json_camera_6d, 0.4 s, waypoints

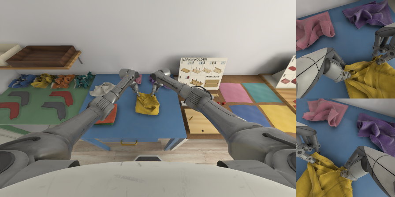R 36 -33 897, -34 91 23, 0 -25 97, 0, tips 17 39 135, 18 58 136, 7 48 77, -11 43 69. L -85 -32 897, 34 91 23, 0 25 -97, 0, tips 17 -40 135, 18 -61 136, 7 -47 77, -11 -44 68. Base. Head 0 54. Camera 1528, 0 -58 -81
{"right": {"position": [0.036, -0.033, 0.897], "rotation": [-0.941, -0.329, -0.082, 0.002, -0.248, 0.969], "gripper": 0.000, "thumb": [0.017, 0.039, 0.135], "index": [0.018, 0.058, 0.136], "middle": [0.007, 0.048, 0.077], "ring": [-0.011, 0.043, 0.069]}, "left": {"position": [-0.085, -0.032, 0.897], "rotation": [0.939, -0.334, -0.080, 0.005, 0.246, -0.969], "gripper": 0.000, "thumb": [0.017, -0.040, 0.135], "index": [0.018, -0.061, 0.136], "middle": [0.007, -0.047, 0.077], "ring": [-0.011, -0.044, 0.068]}, "base": [0.000, 0.000, 0.000], "head": [0.001, 0.943]}

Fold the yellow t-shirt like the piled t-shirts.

{"right": {"position": [0.036, -0.041, 0.898], "rotation": [-0.943, -0.317, -0.100, -0.004, -0.292, 0.956], "gripper": 0.000, "thumb": [0.016, 0.039, 0.134], "index": [0.017, 0.066, 0.134], "middle": [0.007, 0.047, 0.080], "ring": [-0.011, 0.043, 0.071]}, "left": {"position": [-0.086, -0.040, 0.897], "rotation": [0.938, -0.333, -0.092, 0.009, 0.290, -0.957], "gripper": 0.000, "thumb": [0.017, -0.038, 0.133], "index": [0.016, -0.064, 0.134], "middle": [0.007, -0.047, 0.080], "ring": [-0.011, -0.044, 0.071]}, "base": [0.000, 0.000, 0.000], "head": [0.000, 0.943]}
